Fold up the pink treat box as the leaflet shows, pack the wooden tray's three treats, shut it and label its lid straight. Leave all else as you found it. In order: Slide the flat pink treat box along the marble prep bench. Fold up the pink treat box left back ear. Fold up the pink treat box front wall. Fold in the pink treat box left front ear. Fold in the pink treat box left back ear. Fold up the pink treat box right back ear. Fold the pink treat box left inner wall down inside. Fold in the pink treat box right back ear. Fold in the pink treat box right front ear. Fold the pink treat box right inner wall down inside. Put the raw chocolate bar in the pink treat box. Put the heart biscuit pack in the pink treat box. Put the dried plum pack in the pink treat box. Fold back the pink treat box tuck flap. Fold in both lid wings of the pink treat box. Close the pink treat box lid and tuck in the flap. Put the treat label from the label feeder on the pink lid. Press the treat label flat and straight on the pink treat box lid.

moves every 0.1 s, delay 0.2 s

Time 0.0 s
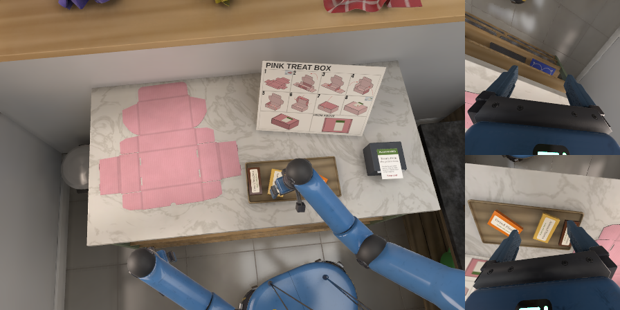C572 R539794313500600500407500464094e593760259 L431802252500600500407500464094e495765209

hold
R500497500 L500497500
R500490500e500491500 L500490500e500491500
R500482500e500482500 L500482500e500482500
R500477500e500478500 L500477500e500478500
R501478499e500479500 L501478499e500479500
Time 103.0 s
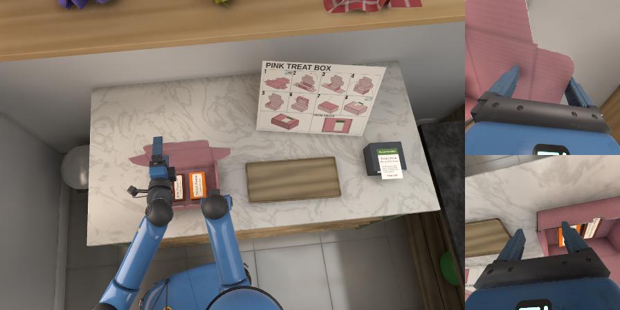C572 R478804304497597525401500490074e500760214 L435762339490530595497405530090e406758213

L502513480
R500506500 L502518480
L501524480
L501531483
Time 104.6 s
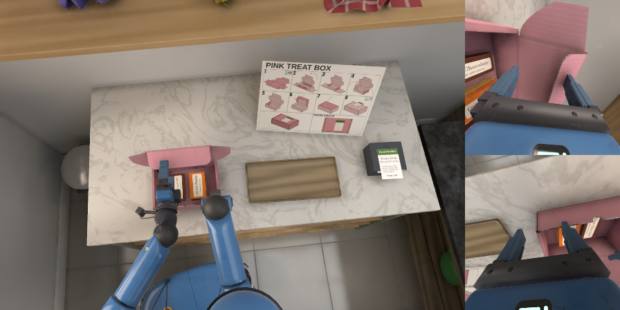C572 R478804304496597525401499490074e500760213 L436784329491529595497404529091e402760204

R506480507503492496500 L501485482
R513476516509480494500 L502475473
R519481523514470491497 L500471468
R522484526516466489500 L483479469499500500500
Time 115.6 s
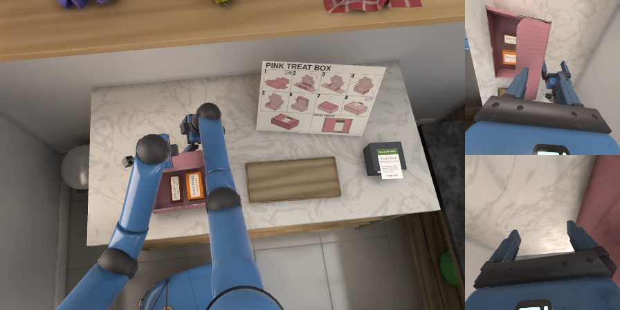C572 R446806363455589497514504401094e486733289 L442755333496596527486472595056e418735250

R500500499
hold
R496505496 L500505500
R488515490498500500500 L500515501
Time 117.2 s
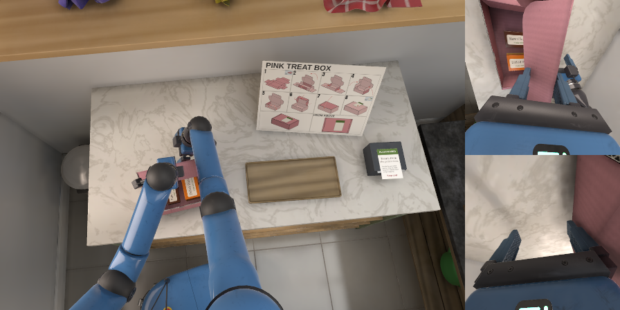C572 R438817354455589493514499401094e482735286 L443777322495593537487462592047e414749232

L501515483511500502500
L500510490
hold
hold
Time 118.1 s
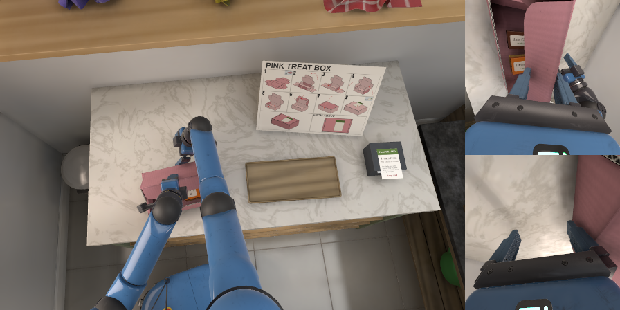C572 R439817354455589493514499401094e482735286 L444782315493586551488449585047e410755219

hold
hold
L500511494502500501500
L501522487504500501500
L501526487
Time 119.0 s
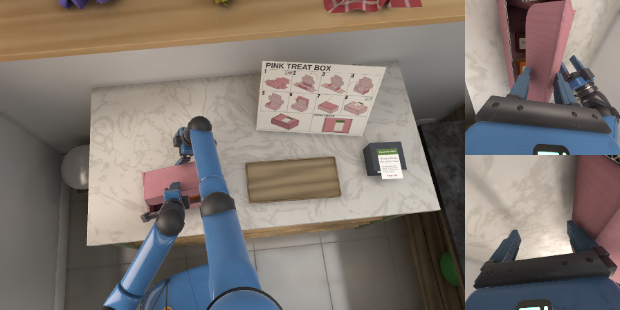C572 R438816354455589493514499401094e482735286 L445793309492584554488445583047e407758211

L501509490499501501523
L501506490
L501507491
L501510492
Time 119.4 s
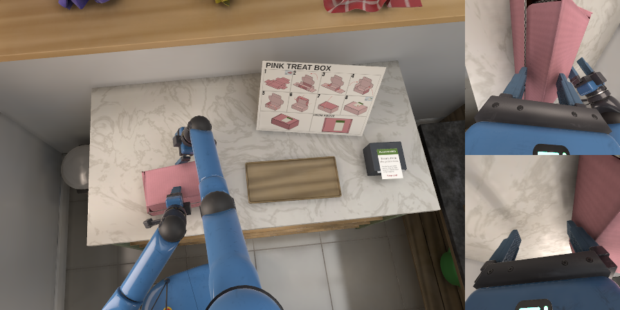C572 R438817355455589493514499401094e482735286 L445799306492584554489445583071e406759207

L501512495
L500513497
L500514497
L500514498
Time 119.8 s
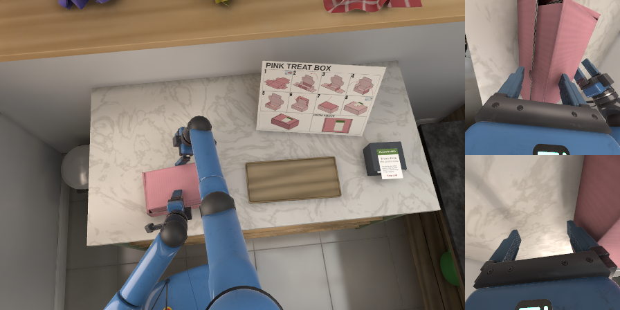C572 R438817354455589493514499401094e482735286 L446803303492584554489445583071e405759206

L500512499
R500500500 L500509499
L500506500
hold
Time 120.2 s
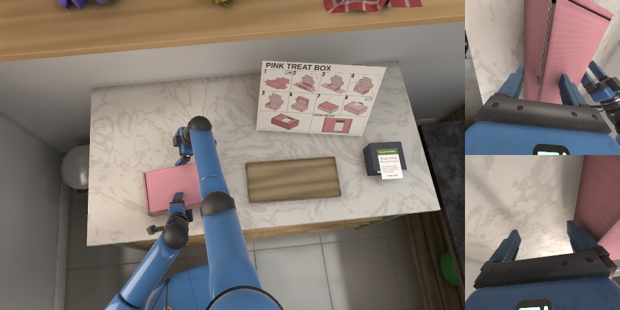C572 R438817354455589493514499401094e482735286 L446808303492584554489445583071e404759205

L500501500
hold
hold
R499486503500497500500 L500484500
R501472506501494500500 L500467500
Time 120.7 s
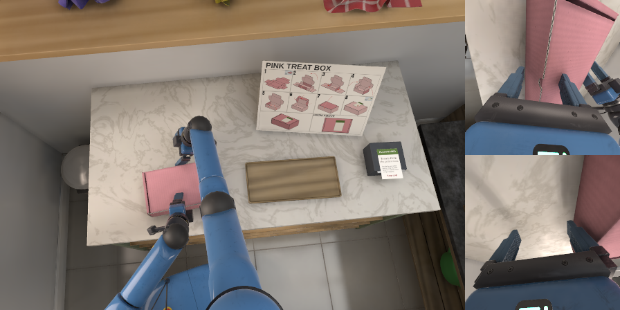C572 R438817354455589493514499401094e482735286 L446810303492584554489445583071e404759205

R513464509502495500500 L500457500
R528463508501499501497 L500454500
R538464505497504504500 L500451500
R543468500493509508490 L501450500500499500500
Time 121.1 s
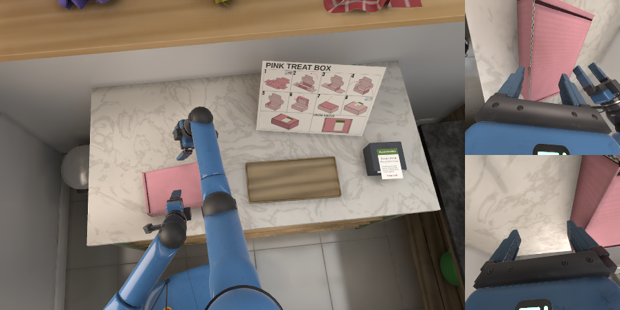C572 R444802358455589492519501402094e485737285 L445792302493584554489445583070e405759206

R546475494488516513500 L501450501
R548482488484521518493 L500454501
R550484486483522520500 L500471500
R551484486483523520493 L500490500
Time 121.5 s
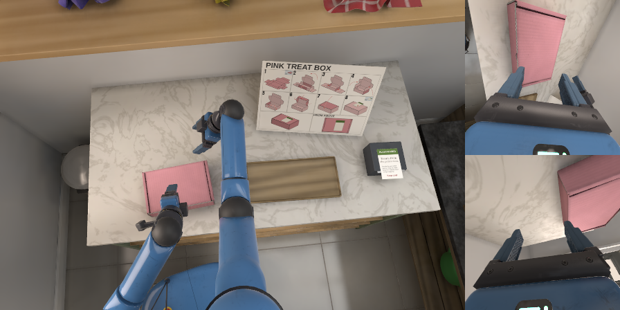C572 R464790356438578491498486401077e499741282 L446771302493584554488446583070e409757212

R551483486483523520500
R553483486483523520494
R554484486483522520500
R555484486484522520493
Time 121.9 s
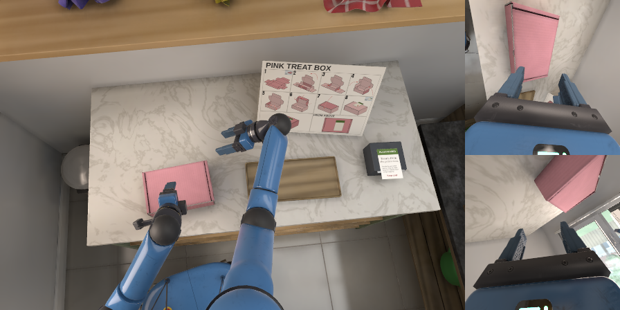C572 R487783350416554500473458414064e513744274 L445769302492584554488446583070e410757213

R556484487485521519500
R557484487485521518494
R557483487485520518500
R557484486486519518494
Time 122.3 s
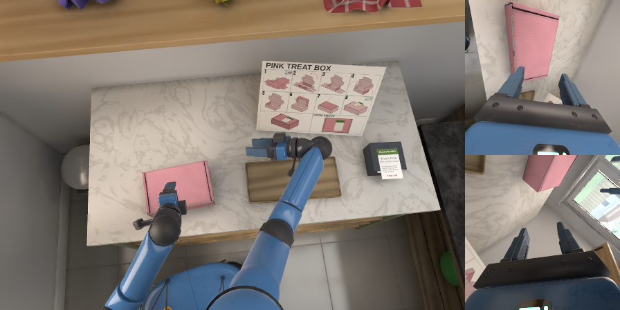C572 R513776345407530520464430438051e524746266 L446769303492584554488446583070e410757213

R558484486486519517500
R558485486486519517495
R558486486487518516500
R558486485488517516495
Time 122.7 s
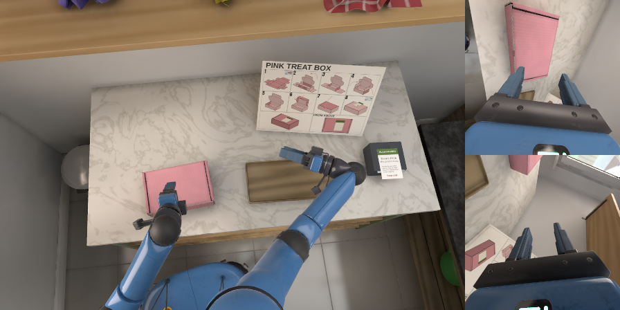C572 R539769338411512543472410466040e534745259 L446769302492584554488446583070e410757213

R557486485488516515500
R557487485488516514495
R556487485489515514500
R551488486490514513500
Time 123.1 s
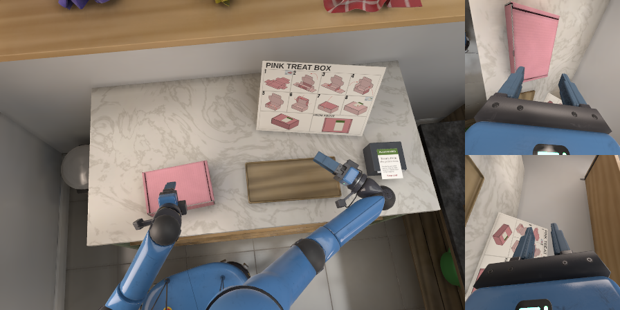C572 R565763332423503564488401490030e544742254 L446769302492584554488446583070e410757213

R531493491494509508500
R510498497
hold
hold
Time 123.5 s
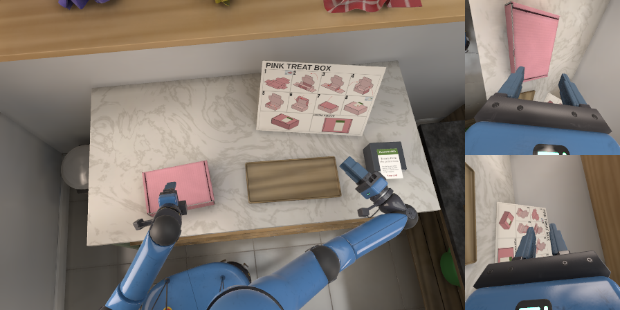C572 R580760328432500573501400500030e550739250 L446769302492584554488445583070e410757213

hold
hold
B499499500
B497495500
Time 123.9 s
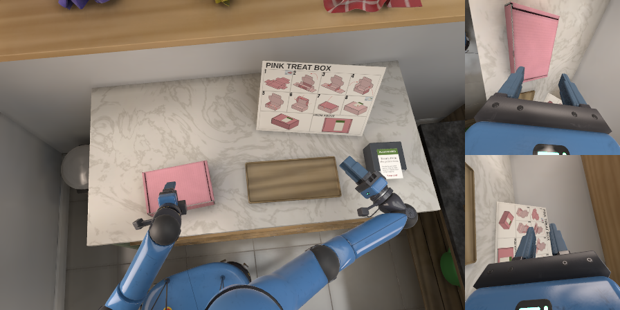C572 R579760328432500573500400500030e550739251 L445769303492584554488446583070e410757213

R500500500 B495490500
B493486500
B490481500
B488477501
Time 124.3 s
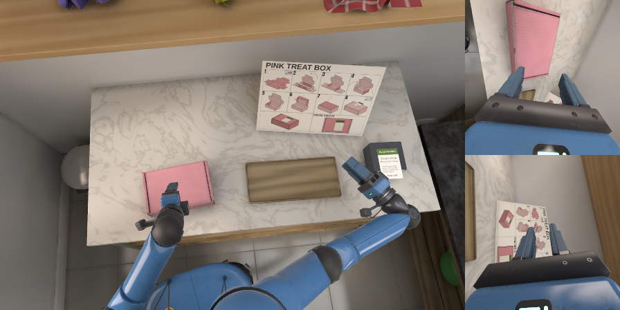C572 R583759327432500573500400500030e554739250 L449769302492584554488446583070e414757212

B486473501
B484470500
B483467500
B482466501
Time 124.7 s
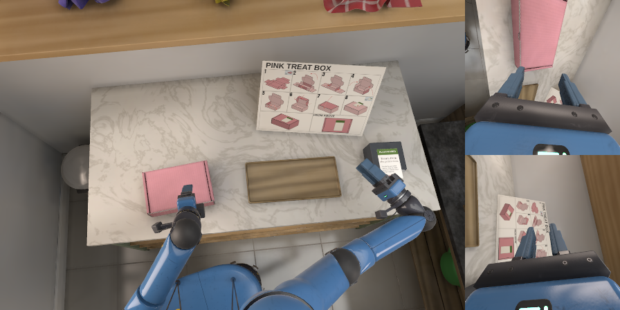C572 R596760325432500573500400500030e567739248 L463769300492584554488446583070e427757210

B481464501
B481463500
B482464500
B482465501
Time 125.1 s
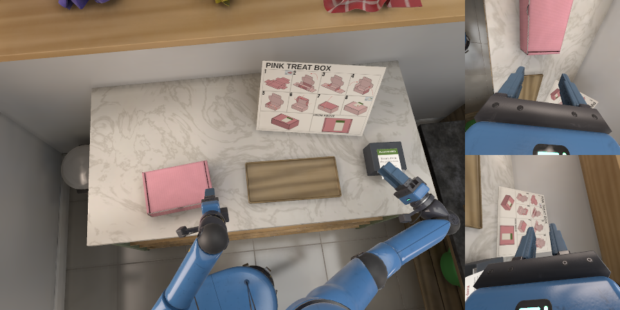C572 R614760323432500573500400500030e585739245 L480769297492584554488445583070e445757207

B482466501
B483468500
B485471500
B486474500
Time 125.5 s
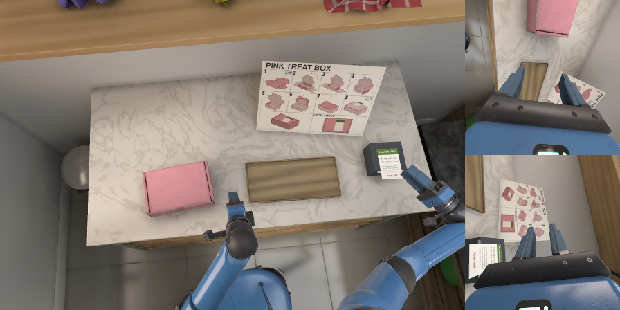C572 R631760320432500573500400500030e602739242 L497769294492584554488445583070e462757204

B488478500
B491482501
B494487501
B496492500
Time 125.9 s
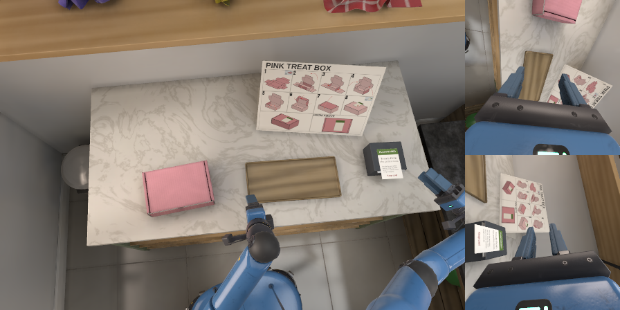C572 R642760318432500573500400500030e613739241 L509768292492584554488445583070e473757202

B498496500
hold
hold
hold
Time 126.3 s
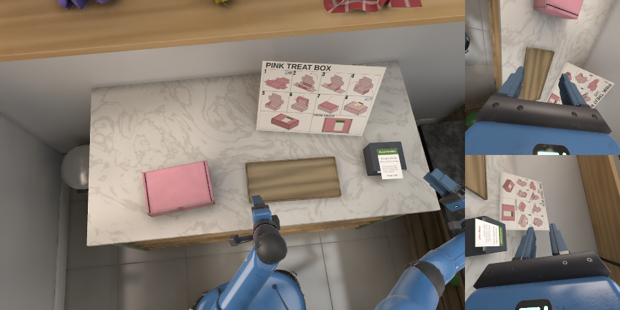C572 R644760318432500573500400500030e615739241 L511769292492584554488445583070e475757202

hold
hold
R500501500 L500501500
R500505500e500506500 L500505500e500506500
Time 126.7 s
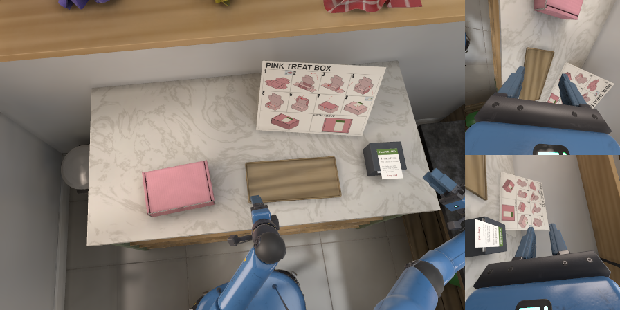C572 R644760318432500573500400500030e615739241 L510769292492584554488445583070e475757202

R500512500e500513500 L500512500e500513500
R500518500e500519500 L500518500e500519500
R500522500e501520500 L500523500e499521499
R500526500e501519501 L500526500e498521498
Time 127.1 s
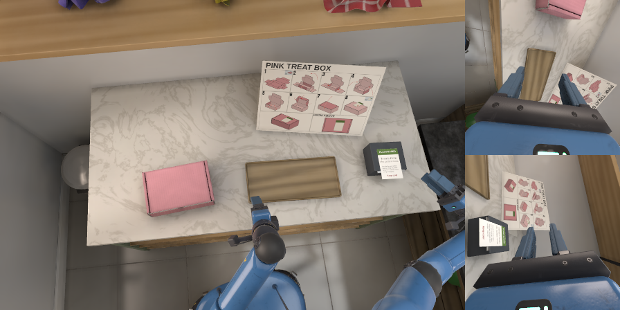C572 R644765318432500573500400500030e615744241 L510774292492584554488445583070e475762202

R500523500e501519501 L500523500e499520499
R500519500e500520500 L500519499e500520500
R500520500e500520500 L499520499e500520500
R500521500e500520500 L499521500e500520500
